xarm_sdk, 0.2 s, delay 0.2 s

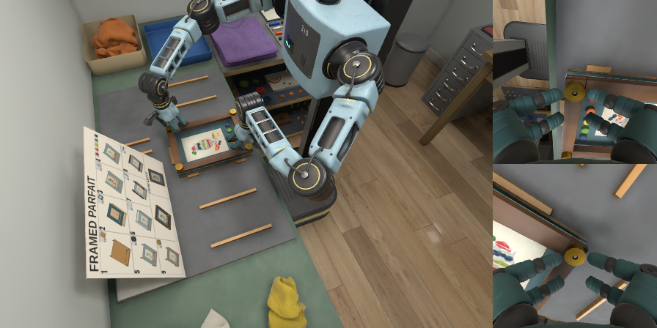R 545 -101 830, -8 -5 -100, 54 -84 0, 29, tips 19 -23 109, 19 23 109, -19 22 109, -19 -22 109. L 311 75 832, 1 -10 -99, 100 9 0, 29, tips 19 23 109, 19 -23 109, -19 -22 109, -19 22 109. Base. Camera 510 644 1636, -18 -51 -84, -94 34 -1
right.set_servo_cartesian([544.8, -101.1, 830.4, 180.0, 5.2, 32.8])
right.set_gripper_position(221)
right.move_thumb(18.6, -22.5, 108.9)
right.move_index(18.6, 22.7, 109.0)
right.move_middle(-18.6, 21.9, 108.6)
right.move_ring(-18.6, -22.0, 109.2)
left.set_servo_cartesian([311.1, 74.6, 831.6, -179.9, 5.9, 95.2])
left.set_gripper_position(223)
left.move_thumb(18.6, 22.6, 109.3)
left.move_index(18.6, -22.9, 109.1)
left.move_middle(-18.6, -22.0, 109.0)
left.move_ring(-18.6, 22.1, 108.8)
base.move(0.0, 0.0, 0.0)

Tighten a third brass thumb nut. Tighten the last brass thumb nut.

right.set_servo_cartesian([545.0, -101.3, 830.5, 179.9, 5.2, 33.0])
right.set_gripper_position(223)
right.move_thumb(18.6, -22.6, 109.2)
right.move_index(18.6, 22.6, 109.1)
right.move_middle(-18.6, 21.8, 108.7)
right.move_ring(-18.6, -21.6, 108.7)
left.set_servo_cartesian([321.3, 77.5, 830.8, -180.3, 5.6, 124.4])
left.move_thumb(18.6, 23.0, 109.1)
left.move_index(18.6, -23.0, 109.0)
left.move_middle(-18.6, -21.9, 108.4)
left.move_ring(-18.6, 21.5, 108.0)
